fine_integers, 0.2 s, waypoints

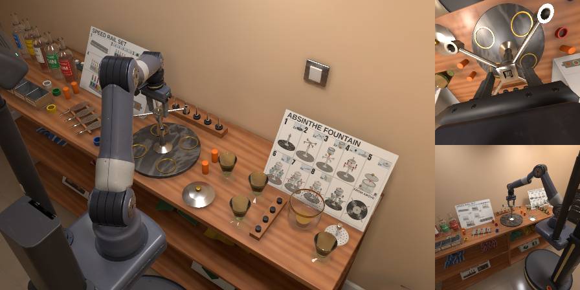R 526 243 220, 0 -1 -100, -4 100 -1, 62. Base. Camera -369 -670 1290, 58 41 -71, 58 -82 0
52648,24290,21989,-686,31402,-94,6154,0,0,0

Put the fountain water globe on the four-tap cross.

52654,24271,23241,-754,31370,-64,6154,-7,2,-2
